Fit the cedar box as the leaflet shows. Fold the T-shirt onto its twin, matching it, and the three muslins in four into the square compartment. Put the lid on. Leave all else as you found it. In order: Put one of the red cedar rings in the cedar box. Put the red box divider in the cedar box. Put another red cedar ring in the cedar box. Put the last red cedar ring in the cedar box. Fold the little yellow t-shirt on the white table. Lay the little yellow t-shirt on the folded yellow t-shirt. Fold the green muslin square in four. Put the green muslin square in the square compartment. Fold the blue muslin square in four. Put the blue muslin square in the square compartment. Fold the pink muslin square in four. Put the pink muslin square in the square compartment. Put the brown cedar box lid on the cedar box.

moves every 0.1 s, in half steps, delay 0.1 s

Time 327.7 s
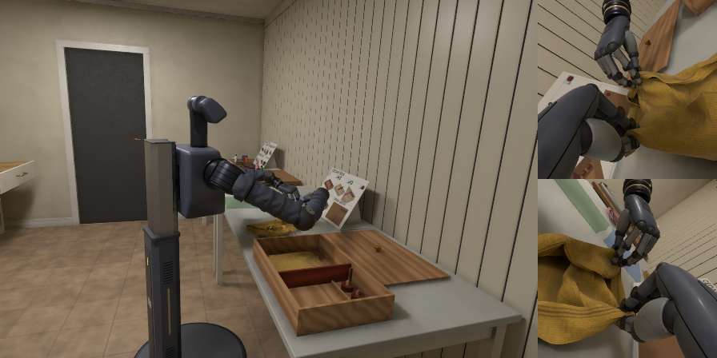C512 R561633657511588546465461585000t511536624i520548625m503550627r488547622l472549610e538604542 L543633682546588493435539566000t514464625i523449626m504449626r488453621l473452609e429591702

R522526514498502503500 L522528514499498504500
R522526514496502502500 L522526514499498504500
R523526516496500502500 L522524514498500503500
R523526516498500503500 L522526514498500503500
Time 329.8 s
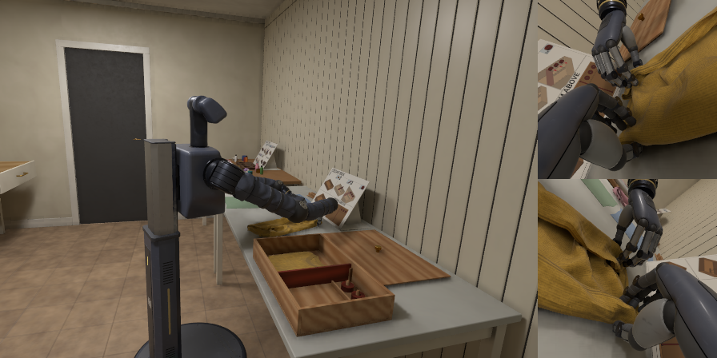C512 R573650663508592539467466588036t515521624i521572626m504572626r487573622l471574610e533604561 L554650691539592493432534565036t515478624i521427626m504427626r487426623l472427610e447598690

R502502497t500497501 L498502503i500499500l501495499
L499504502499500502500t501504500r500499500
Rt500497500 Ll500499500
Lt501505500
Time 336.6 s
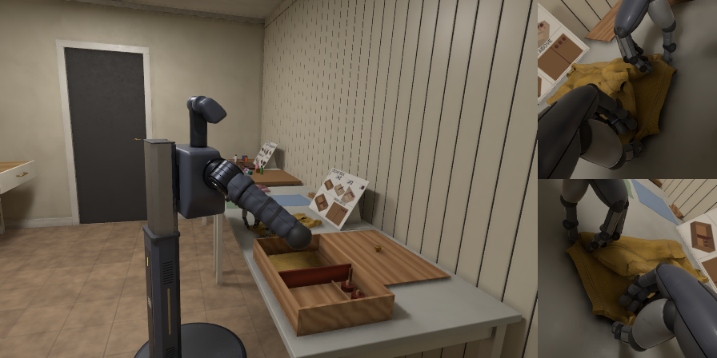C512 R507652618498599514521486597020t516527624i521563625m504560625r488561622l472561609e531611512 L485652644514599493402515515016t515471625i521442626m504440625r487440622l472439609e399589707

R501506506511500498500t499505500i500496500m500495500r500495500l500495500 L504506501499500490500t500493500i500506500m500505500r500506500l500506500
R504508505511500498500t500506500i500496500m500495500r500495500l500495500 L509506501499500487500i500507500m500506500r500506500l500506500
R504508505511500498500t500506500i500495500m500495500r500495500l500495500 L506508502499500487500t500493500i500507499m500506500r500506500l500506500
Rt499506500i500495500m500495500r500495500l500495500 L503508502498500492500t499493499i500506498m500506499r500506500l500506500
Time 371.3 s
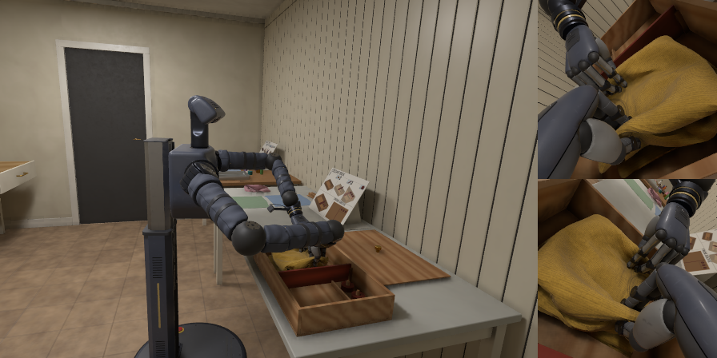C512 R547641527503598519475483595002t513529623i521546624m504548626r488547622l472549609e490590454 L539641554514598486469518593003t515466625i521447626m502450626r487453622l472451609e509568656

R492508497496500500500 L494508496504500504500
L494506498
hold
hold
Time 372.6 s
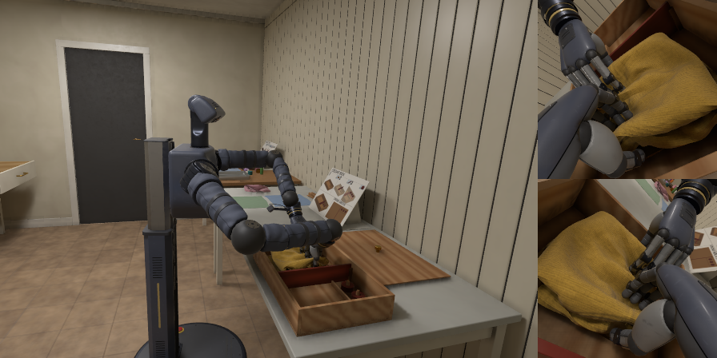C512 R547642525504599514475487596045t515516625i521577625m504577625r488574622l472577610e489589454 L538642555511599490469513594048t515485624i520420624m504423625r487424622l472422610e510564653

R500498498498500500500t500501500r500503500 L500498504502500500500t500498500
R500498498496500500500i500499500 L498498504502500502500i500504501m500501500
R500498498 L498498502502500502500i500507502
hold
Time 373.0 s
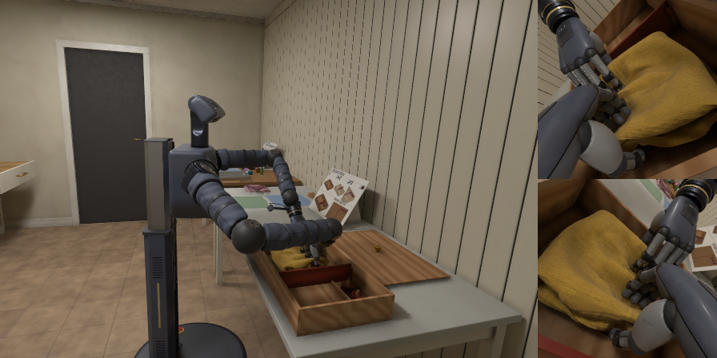C512 R547642525504599512475489596044t515517625i521577626m504576626r487577622l472579609e490589454 L538642555510599492468511594047t515483624i521419624m504423625r488423621l472421609e510563653

hold
R502500500
hold
R500494500 L500494502i501501500
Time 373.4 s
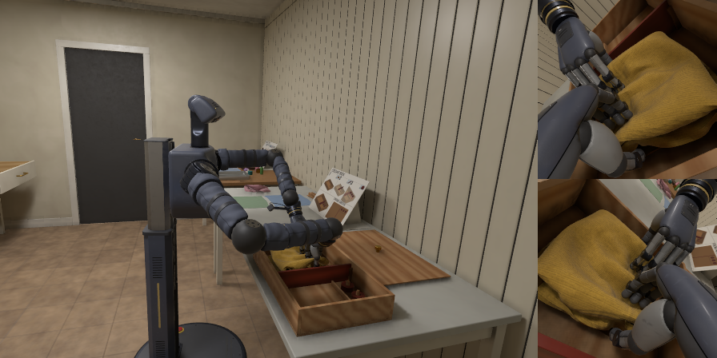C512 R547642525504599512475489596044t515517625i521576626m504576626r487577622l472579609e490589454 L538642555510599492468511594045t515483624i521423625m504424625r488423621l472421609e510562653

R498488498 L498486502
R498480498 L498476502
R500474498 L498470502498500498500
R500472498502500500500 L498466504
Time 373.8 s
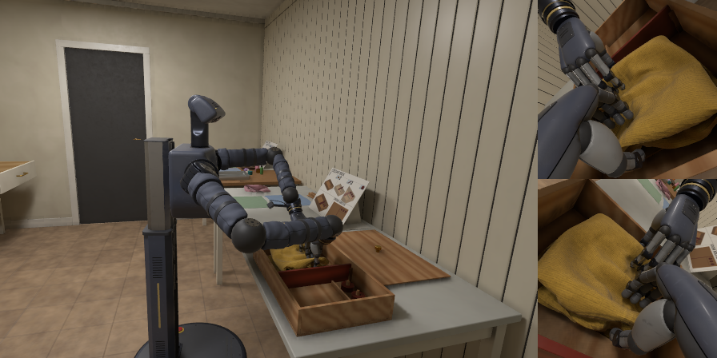C512 R547638524504599512475489596044t515517625i521576626m504576626r487577622l472579609e490587453 L538637556511599491469512594044t515483624i522424625m504424625r488423621l472421609e510560654

R500474498 L496466504498500500500
R500474496502500500500 L496462506498500500500
R500470496 L495458510498500500500
R498466496502502500500 L490456527496498498500
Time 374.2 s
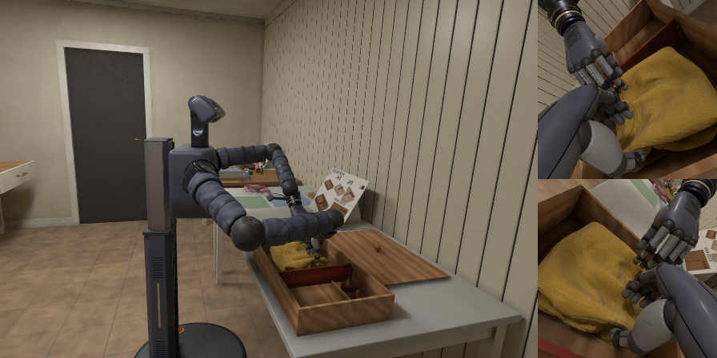C512 R547633524504599514475488596044t515517625i521576626m504576626r487577622l472579609e489586452 L537630557511599490468513594044t515483624i522424625m504424625r488423621l472421609e509556656

R496462494502504502500 L486454545496496498500e472470554
R491454489504508502500e485476483 L481456564496496498500e463470563
R487448483504512500500 L478460576496496498500e452474578
R478444480506518500500 L476464582496494498500e444478581
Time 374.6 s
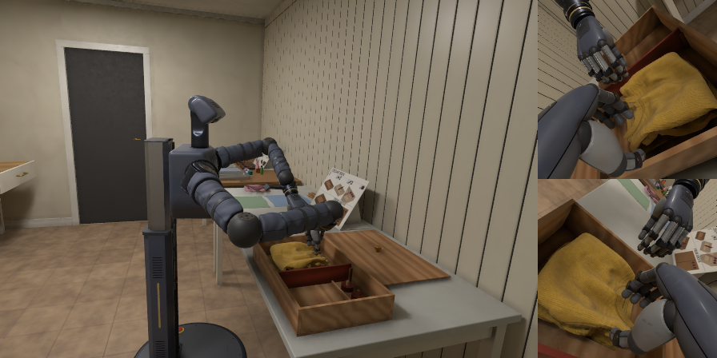C512 R545622521504599516481485597044t515517625i521576626m504576626r487577622l472579609e485581448 L533619570513598487466517592044t515483624i522424625m504424625r488423621l472421609e500548672

R474444476506522500500 L474464582496494498500e436480579
R474444474506524500500 L474464580496496498500e430482576
R474444474506524500500 L474464580496496498500e423486572
R474444472506524500500 L476464582496494498500e415492573
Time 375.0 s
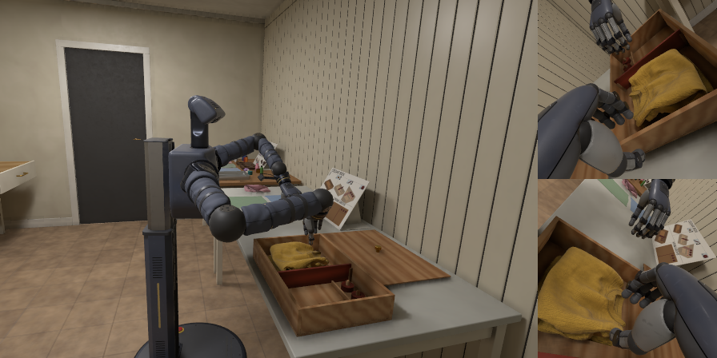C512 R540609516508598519498481598044t515517625i521576626m504576626r487577622l472579609e473574441 L528611589516597484462521590044t515483624i522424625m504424625r488423621l472421609e484545689

R472444474506526500500 L476464582498494498500e411504569
R472444474506526500500 L476464582498494498500e407514564
R474446474506524500500 L476466580496494498500e404522556
R480456479506518500500 L481472564496496498500
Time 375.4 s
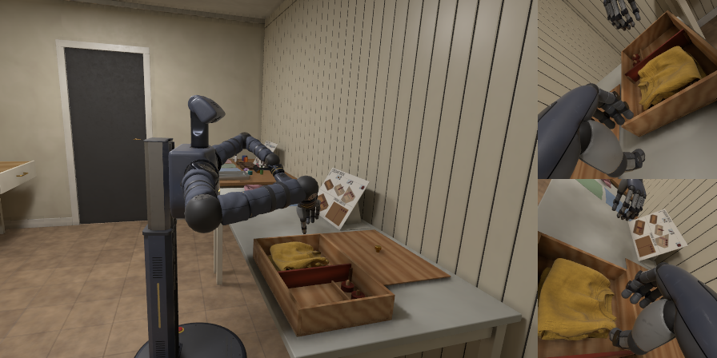C512 R534597510513597522517476596044t515517625i521576626m504576626r487577622l472579609e459566437 L522603607518596481458525587044t515483624i522424625m504424625r488423621l472421609e463548704

R487470487504512500500 L487480543
R495486492502506500500 L496490522
R500498496
hold
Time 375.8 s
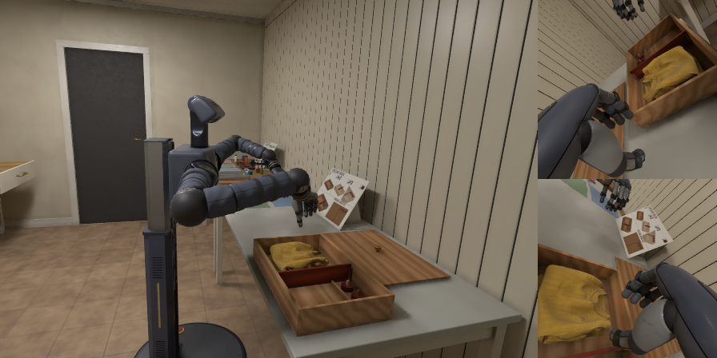C512 R532593508515596523523474594044t515517625i521576626m504576626r487577622l472579609e455564436 L520600613519596480458526587044t515483624i522424625m504424625r488423621l472421609e456551707

hold
R500508504498496500500t500504500i500496500m500496500r500496500l500496500 L500506480502500500500t500497500i499503500m500503500r500503500l500504500
R501520510494490500500t500513500i500488500m500487500r500488500l500488500 L503512458504502502500t500489500i499512500m500512500r500512500l500512500
R503532516490482503500i500487500m500487500r500488500l500487500 L505520431506504506500t500489500i500512500m500512500r500512500l500513500
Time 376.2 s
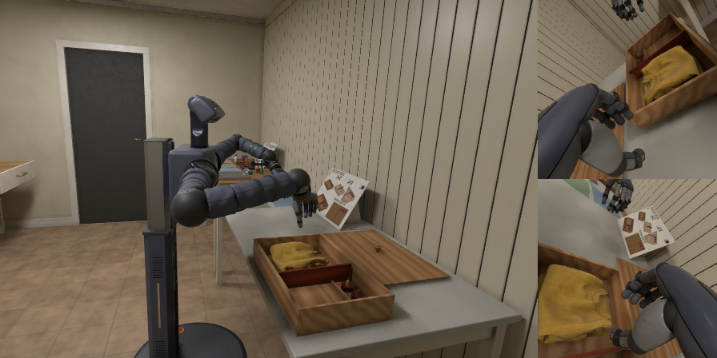C512 R532594509514596522520475595039t515519625i521574626m504574626r488574622l472577609e455564436 L521601610519596482458525587041t515481624i521426625m504426625r488425622l472424609e458550706

R506540520488476503500t500503499i500497499m500498499r500493500l501493500 L505526413510506505500t500490500i500511500m500511500r500511500l501507500e595452438
R504544522486476501500t501511497i500494498m500496498r500495500l501495500 L505528407510506505500t500497500m500505500r500505500l501504500e600454424
R502544522486476501500t500503500i500497500m500496500 L505526407510506505500t500498500e596468418
R502540522488476501500i500497501m500496501l500498500 L503524407508506505500t500497500r500501500l500502500e589482413
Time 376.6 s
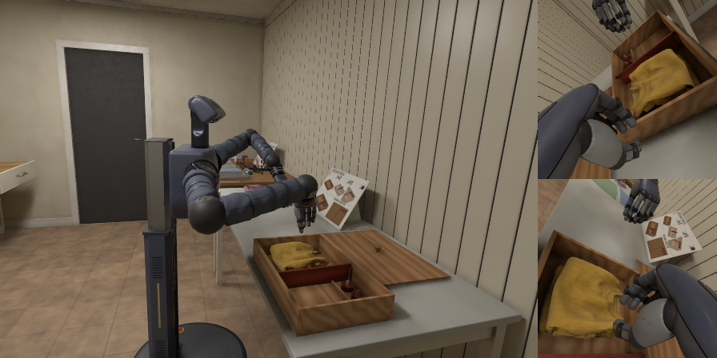C512 R532604513509599514502486599014t516533623i521562625m504563625r487563622l473565609e467570439 L522608589513599489462515591017t515471624i521439626m504438625r488438622l473435609e483539688

R502542524488476501500t500499500i500501500m501500500 L503524407508504505500t500495499i500503499m500502499e581490407
R502548524486474501500t501515495i500492497m500496498 L505526407510504505500t500498500i500500499m500501500e575496404
R502552522486476501500t500501500i500499500m500499500 L505526407510506505500i500499500e566500400
R501552518490482501500 L503530413508506505500e555506403
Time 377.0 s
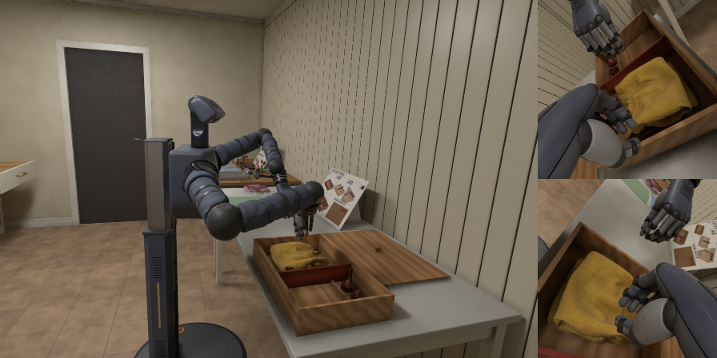C512 R533615518506600505483496598004t516540622i521558624m504560624r487562622l473564609e477576443 L523614568508600497465506594014t515468624i521439625m504439625r488438622l473436609e499538667

R499550514494486500500 L502532422506506504500m500499500e543512410
R499544508496490500500 L501538440506504502500
R498538504496494500500 L503544460504502502500
R500534504t500499500 L502546480
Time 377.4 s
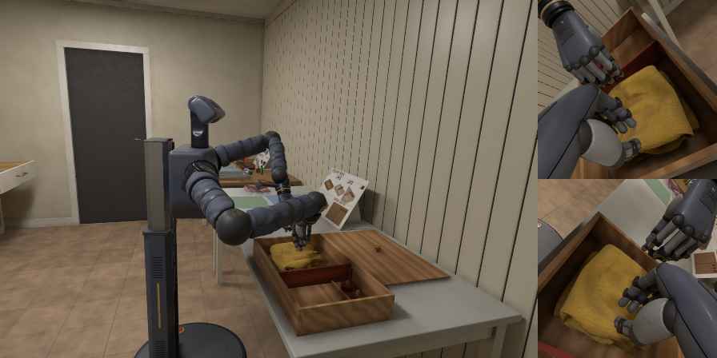C512 R533624520505600502475499597013t515533624i521561625m504561625r487562622l473564609e480579445 L523621555506600502468500595015t515468624i521438625m504439625r488438622l473436609e506540653

R500532504 L499540492
R500530502 L500536498
R498528500 L498534500
R498528498 L498534500
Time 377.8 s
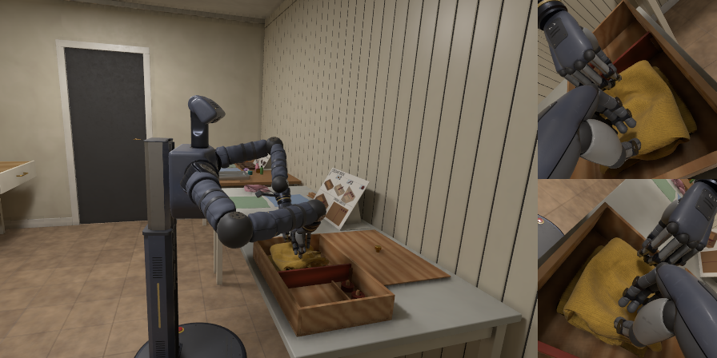C512 R533631520505600501475500597013t515532624i521561625m504561625r487562622l473564609e481581446 L523630553505600502468500595015t515468624i521438625m504438625r488438622l473436609e509547648

R500530500 L500534502
R500530500 L500536502e505520492
R500528502 L500534500e505522492
R500522500 L500526500e504520496
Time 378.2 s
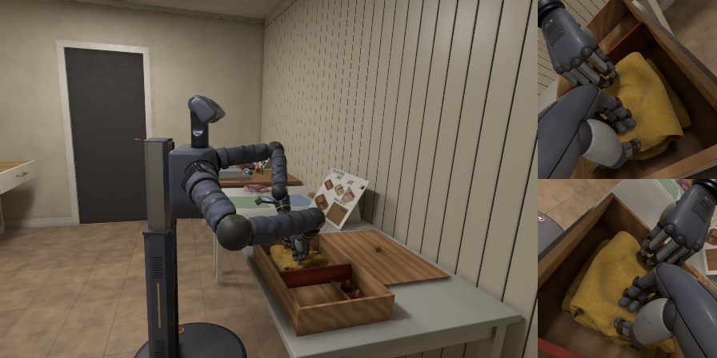C512 R533638520505600501475500597013t515532624i521561625m504561625r487562622l473564609e481583446 L523638553505600502468500595015t515468624i521438625m504438625r488438622l473436609e511553648

R500516500 L500516500e502514500
L500508500e500506502
Le500504502
hold
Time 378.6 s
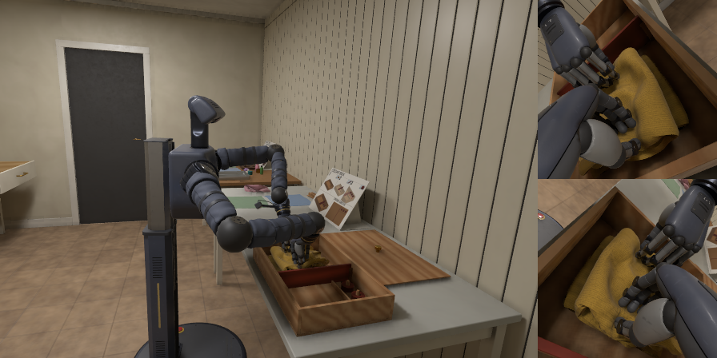C512 R533641520505600501475500597013t515533624i521561625m504561625r487562622l473564609e481585447 L523641553505600501468500595015t515468624i521438625m504438625r488438622l473436609e511556647

hold
hold
R500492500 L500488500
R500480500t500499501 L500476500
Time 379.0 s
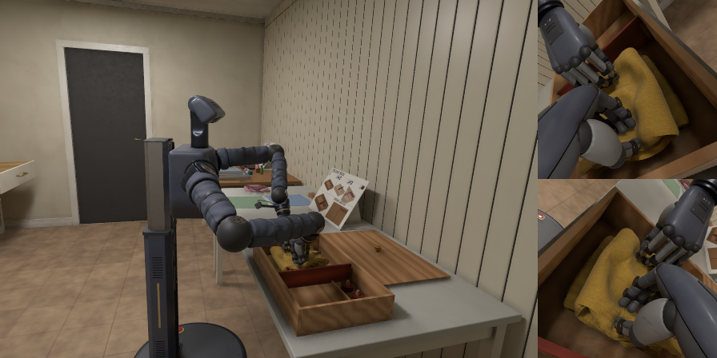C512 R533640520505600501475500597013t515532624i521561625m504561625r487562622l473564609e481584446 L523640553505600501468500595015t515468624i521438625m504438625r488438622l473436609e511555647

R498468500 L500462500
R498458500 L498452500
R500456500t500501500 L498446502
R500456500 L500444504
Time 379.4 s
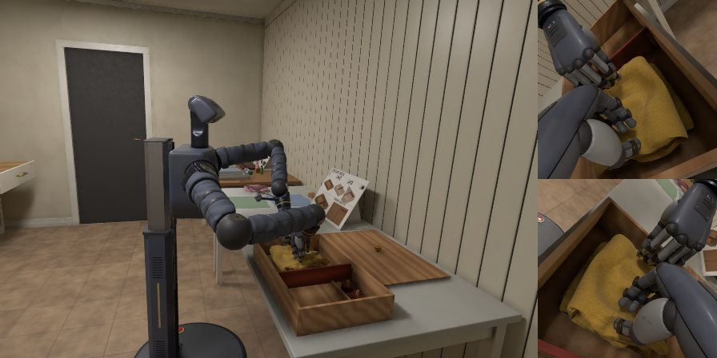C512 R533632520505600501475500597014t515532625i521561625m504561625r487562622l473564609e481582446 L523630553506600501468500595015t515468624i521438625m504438625r488438622l473436609e509548649

R500454500 L499444516e483456519
R500450496502504500500 L499444534496498498500e475456540
R499444492506510500500 L497450560494496496500
R497440488508516499500 L494462583492494497500
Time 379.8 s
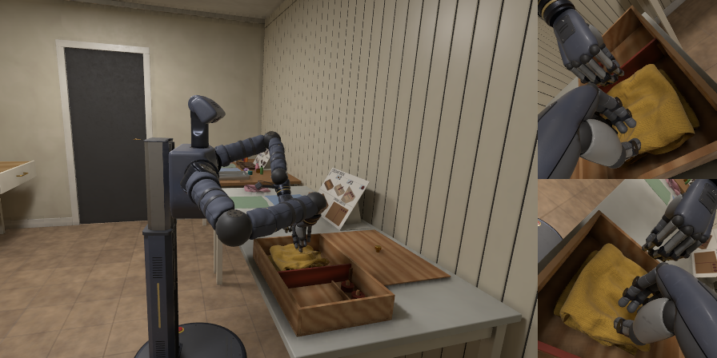C512 R533622519506600503477499597014t515532625i521561625m504561625r487562622l473564609e480579445 L523619559507600500467503594015t515468624i521438625m504438625r488438622l473436609e506541653

R497442484510520499500 L495468591490494495500
R498450480512522499500 L495470593490494495500
R498454478514524499500 L495470593492494495500e427494596
R498454476514524499500 L495470593492496495500e417496591
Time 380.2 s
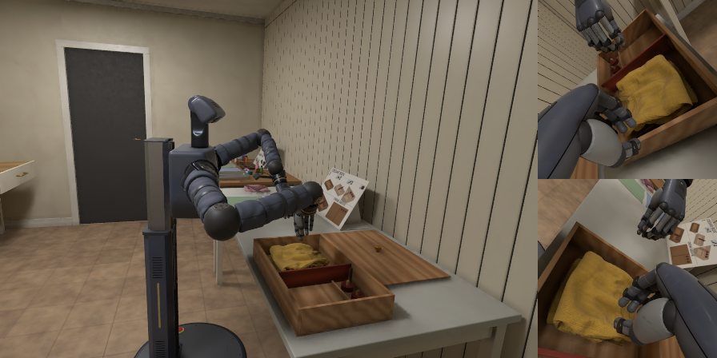C512 R533610516507599510493491599014t515532625i521561625m504561625r487562622l473564609e473574441 L522612579511599492463511592015t515468624i521438625m504438625r488438622l473436609e494539676

R496454476512524499500 L495470593490496495500e410506585
R496454478512524499500 L495470593490494495500
R498454480514524499500 L495470593492494495500
R498456480512524499500 L495472589492494495500
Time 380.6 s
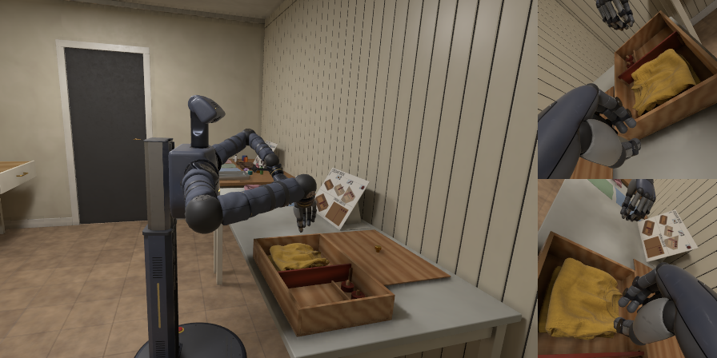C512 R532600511511598518511481598014t515532625i521561625m504561625r487562622l473564609e463568437 L521605599516598485460521589015t515468624i521438625m504438625r488438622l473436609e474541695

R499466482510518499500 L497476568494496496500
R499478488506512498500 L498484546496498498500
R502490494504506500500 L502494524
hold
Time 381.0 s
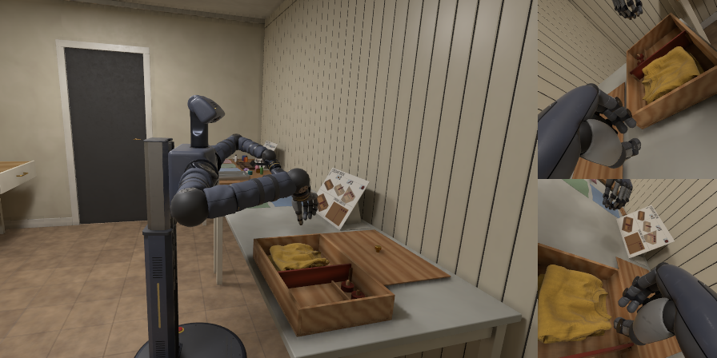C512 R532593508515596523523474594014t515532625i521561625m504561625r487562622l473564609e455564436 L520600613519596480458526587015t515468624i521438625m504438625r488438622l473436609e456550707

R502502498500500500500
hold
R498500500
B499500497
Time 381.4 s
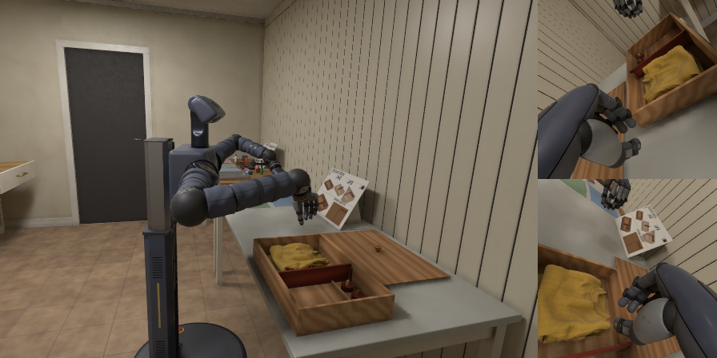C512 R532593508515596523523474594014t515532625i521561625m504561625r487562622l473564609e454563436 L521600613519596481458526587015t515468624i521438625m504438625r488438622l473436609e456550707

B498500490
B497500483
L498498498 B496500476
B494500470
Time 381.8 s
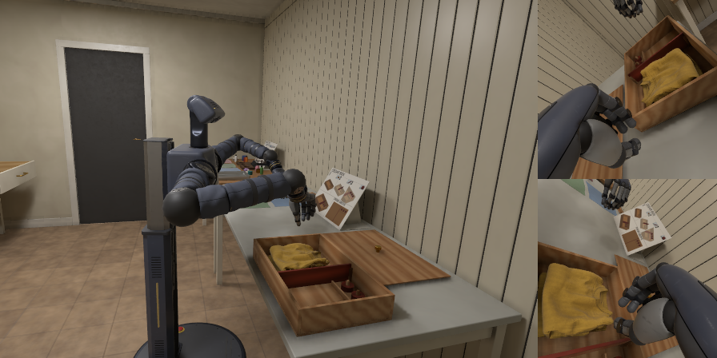C512 R529593504515596522526474593014t515532625i521561625m504561625r487562622l473564609e450563435 L521600609518596480461526588015t515468624i521438625m504438625r488438622l473436609e459550706

R498498498 B493500463
L500500498 B492500458
L500500498 B491500452
B490501447
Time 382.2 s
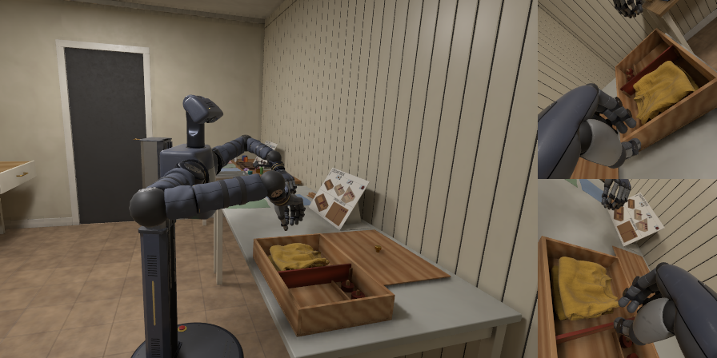C512 R514593489518596520539474588014t515532625i521561625m504561625r487562622l473564609e425563432 L522600594515596478474526593015t515468624i521438625m504438625r488438622l473436609e474550698

B489501441
R498500499 B488501437
B488501433
B487501430
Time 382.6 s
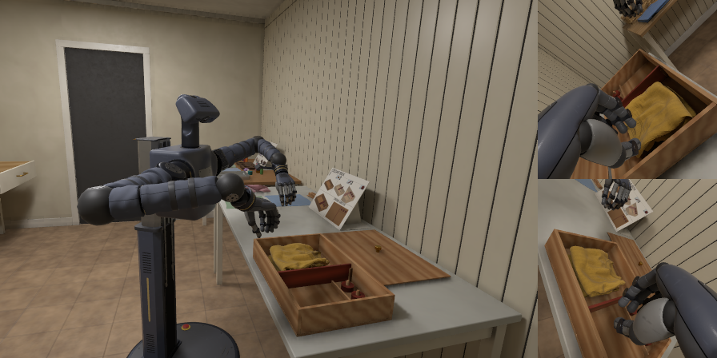C512 R491593472522596516555474579014t515532625i521561625m504561625r487562622l473564609e393563433 L519600574511596475492526596015t515468624i521438625m504438625r488438622l473436609e492550685

B486501426
B485501423
B485501421
L499500498 B485501420
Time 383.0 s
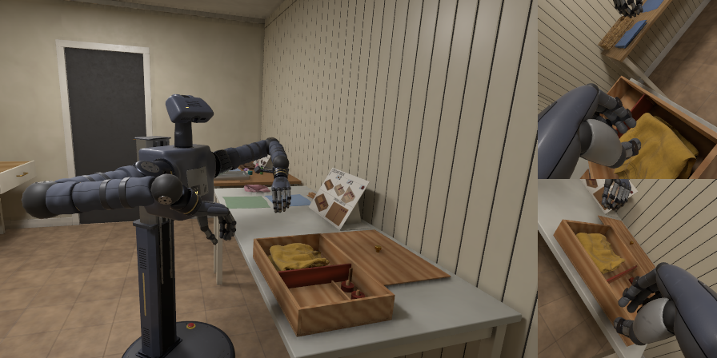C512 R459593458525596511572474564014t515532625i521561625m504561625r487562622l473564609e354563443 L510600551505596473515526596015t515468624i521438625m504438625r488438622l473436609e511550665

B485501418
L500500500 B484501417
B484501417
B484501418
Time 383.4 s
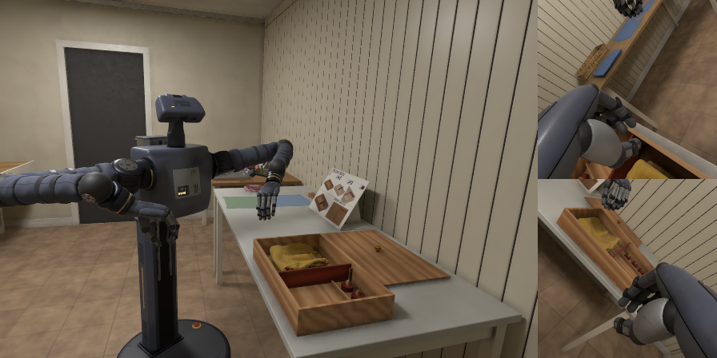C512 R422593452527596504586474544014t515532625i521561625m504561625r487562622l473564609e317563464 L495600528498596473539526589015t515468624i521438625m504438625r488438622l473436609e524549639

B485501418
B485502420
L502500501 B486502422
B486501427
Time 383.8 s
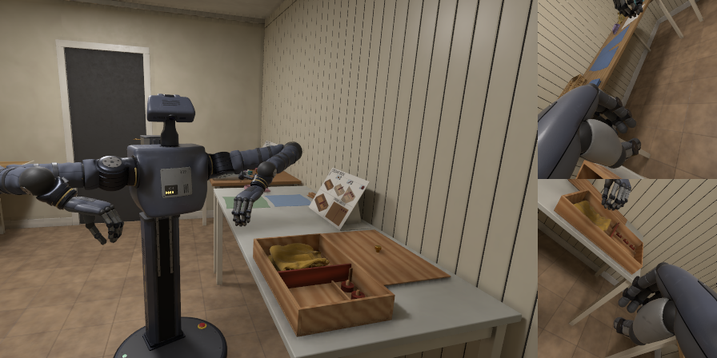C512 R386593455527596497594474521014t515532625i521561625m504561625r487562622l473564609e287563493 L475600511491596475560526576015t515468624i521438625m504438625r488438622l473436609e531549610

B486501430
B487501433
B488501436
B489501441
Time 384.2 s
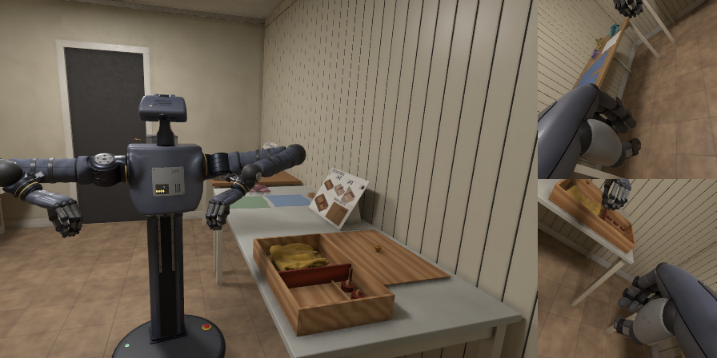C512 R360593463526596492596474503014t515532625i521561625m504561625r487562622l473564609e272563516 L458600502487596477573526564015t515468624i521438625m504438625r488438622l473436609e531549592

L502500500 B490501446
R502500500 B491501452
B492501458
B493501464
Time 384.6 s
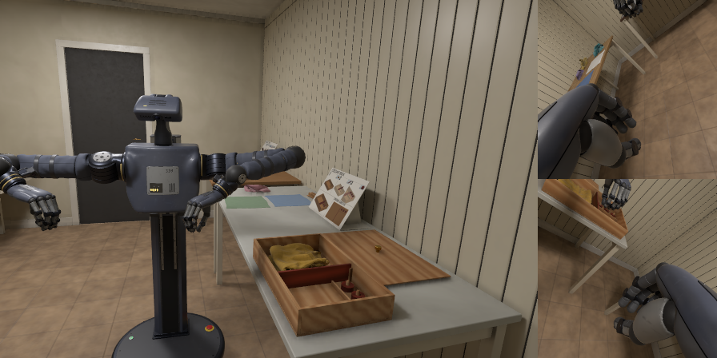C512 R337593476524596487595474486014t515532625i521561625m504561625r487562622l473564609e258563546 L440600496483596479583526550015t515468624i521438625m504438625r488438622l473436609e528550569

B494501470
B496501476
R502500500 L502500500 B497501482
R504500498 B498501489
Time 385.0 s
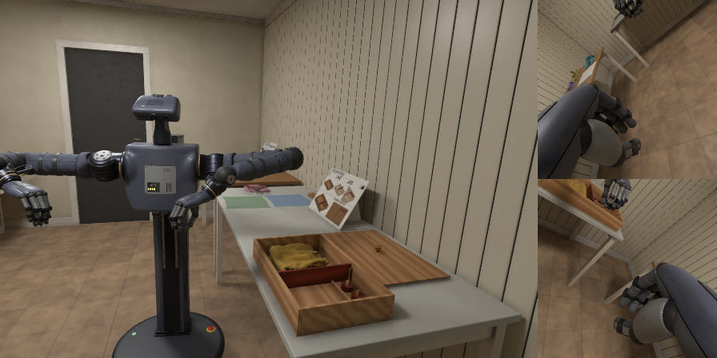C512 R328593482523596486594474479014t515532625i521561625m504561625r487562622l473564609e255563557 L433600495481596481586526544015t515468624i521438625m504438625r488438622l473436609e526550562

L502500500
B494501499
B484501500
B472501502
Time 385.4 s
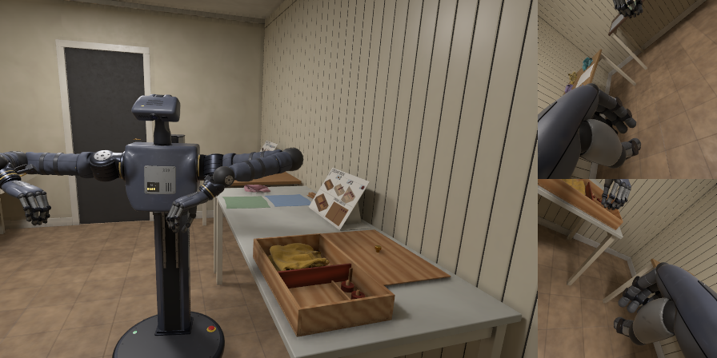C512 R326593485523596486594474477014t515532625i521561625m504561625r487562622l473564609e253564564 L430601496481596482587525542015t515468624i521438625m504438625r488438622l473436609e524550562

B461500505
B451500506
B444500505
B440500505
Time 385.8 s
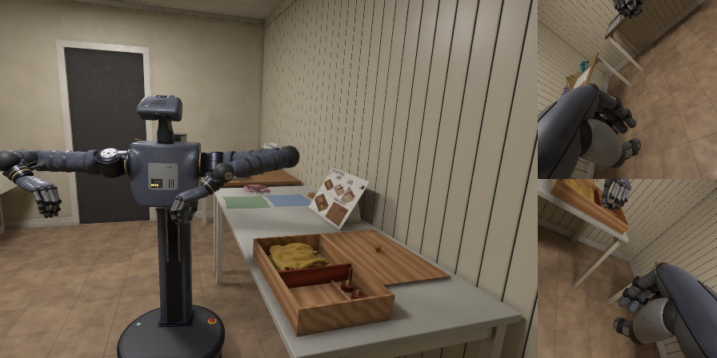C512 R324593503523596485594474477014t515532625i521561625m504561625r487562622l473564609e252563578 L429600515481596481587526542015t515468624i521438625m504438625r488438622l473436609e523550576

B437499505
B436499504
B438499503
B442499502
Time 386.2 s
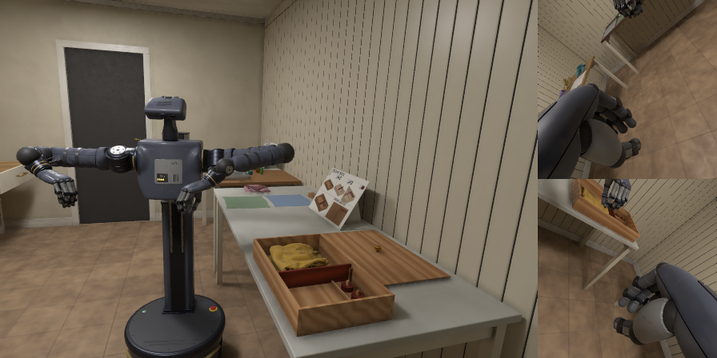C512 R321593534523596485594474478014t515532625i521561625m504561625r487562622l473564609e248563611 L426600546481596481587526543015t515468624i521438625m504438625r488438622l473436609e519550612

B447499501
B455499500
B465499500
B476499499
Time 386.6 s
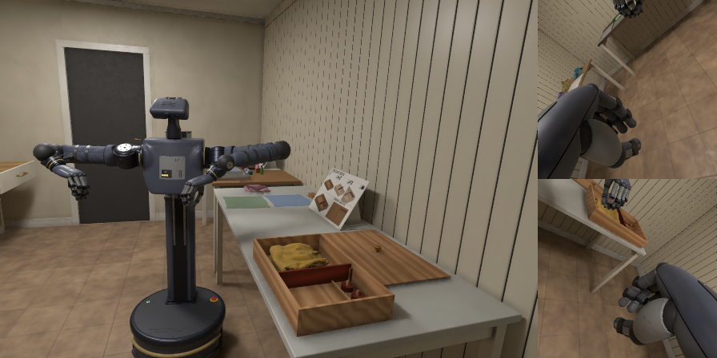C512 R319593553523596485594474478014t515532625i521561625m504561625r487562622l473564609e247563627 L424600566481596481587526543015t515468624i521438625m504438625r488438622l473436609e517550629

B487499498
B496500499
B499499504
B499499510
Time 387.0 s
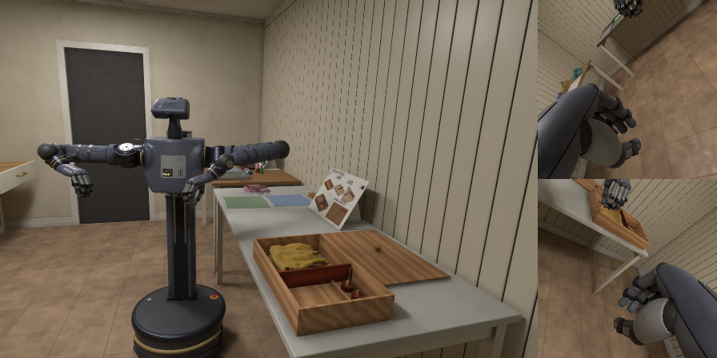C512 R319593557523596485594474478014t515532625i521561625m504561625r487562622l473564609e246563634 L424600570481596481586526543015t515468624i521438625m504438625r488438622l473436609e517550636

B498499517
B496499524
L502500502 B495499530
R502500500 B494499535
